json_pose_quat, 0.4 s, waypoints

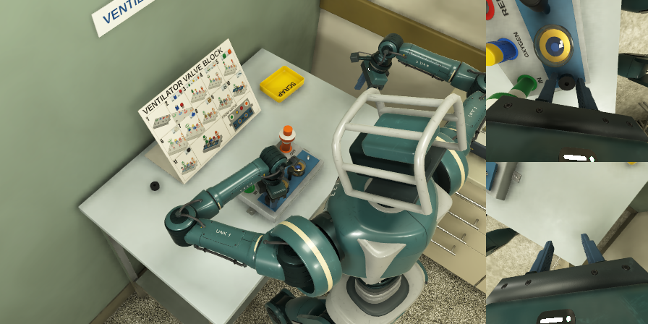R 439 -399 151, 13 21 -97, 86 -50 0, 53. L 332 73 64, 0 0 -100, -98 22 0, 37. Base. Camera -213 564 1299, 47 -33 -82, -59 -81 -1
{"right": {"position": [0.439, -0.399, 0.151], "rotation": [0.060, -0.860, -0.495, -0.109], "gripper": 0.053}, "left": {"position": [0.332, 0.073, 0.064], "rotation": [0.001, 0.625, -0.781, -0.001], "gripper": 0.037}, "base": [0.000, 0.000, 0.000]}

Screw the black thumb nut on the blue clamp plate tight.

{"left": {"gripper": 0.023}}
